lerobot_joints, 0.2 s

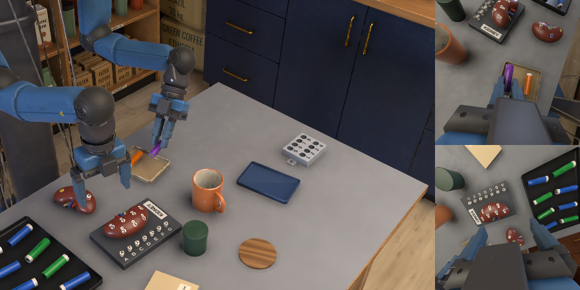R joints -19 31 82 0 -113 19, 577 -47 167, 0 0 -100, 0 -100 0, 94. L joints 18 -11 115 34 -94 -72, 416 194 89, 29 -49 -82, -86 -51 0, 17. Torso joints 730. Base. Camera 1376 -391 988, -60 49 -63, 59 80 6
{"right_j1.pos": -18.8, "right_j2.pos": 30.7, "right_j3.pos": 82.1, "right_j4.pos": 0.0, "right_j5.pos": -112.9, "right_j6.pos": 18.8, "right_grip.pos": 100, "left_j1.pos": 18.0, "left_j2.pos": -10.9, "left_j3.pos": 115.0, "left_j4.pos": 34.2, "left_j5.pos": -94.5, "left_j6.pos": -71.8, "left_grip.pos": 18, "t1.pos": 730.4, "forward.pos": 0.0, "left.pos": 0.0, "turn_left.pos": 0.0}

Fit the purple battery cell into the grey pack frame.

{"right_j1.pos": -18.8, "right_j2.pos": 30.8, "right_j3.pos": 82.1, "right_j4.pos": 0.0, "right_j5.pos": -112.9, "right_j6.pos": 18.8, "right_grip.pos": 100, "left_j1.pos": 18.0, "left_j2.pos": -11.0, "left_j3.pos": 115.0, "left_j4.pos": 34.2, "left_j5.pos": -94.4, "left_j6.pos": -71.9, "left_grip.pos": 0, "t1.pos": 730.4, "forward.pos": -0.1, "left.pos": -0.1, "turn_left.pos": 0.0}
